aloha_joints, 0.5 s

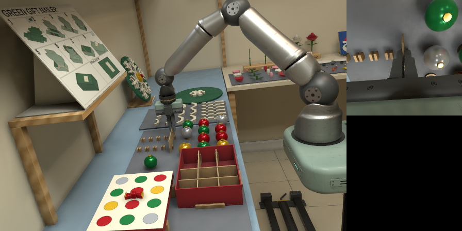R joints 36 40 21 95 -18 49 -96, 559 -191 55, 0 0 -100, -100 1 0, 2. Torso joints 470. Base. Camera 384 972 551, 13 -93 -35, -99 -8 -14
[0.622, 0.695, 0.375, 1.658, -0.313, 0.849, -1.679, 0.02, 0.470, 0.000, 0.000, 0.000]

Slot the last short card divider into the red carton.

[0.629, 0.586, 0.388, 1.617, -0.250, 0.988, -1.629, 0.00, 0.470, 0.000, 0.000, 0.000]
